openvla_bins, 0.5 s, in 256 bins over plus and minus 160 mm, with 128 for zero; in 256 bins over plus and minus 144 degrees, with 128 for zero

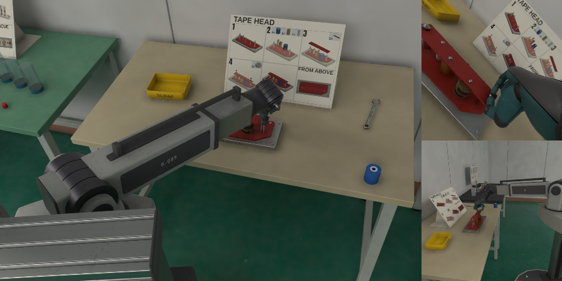R 183 -71 1417, 9 71 70, 12 -71 70, 0, tips 18 36 104, 19 57 103, 7 32 70, -8 29 64, -18 31 57. Base. Camera 1058, -10 -70 -71

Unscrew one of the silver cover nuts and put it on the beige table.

127 126 130 123 90 89 0 128 128 128 128 128 128 128 128 128 128 128 128 128 128 128 128 128 128
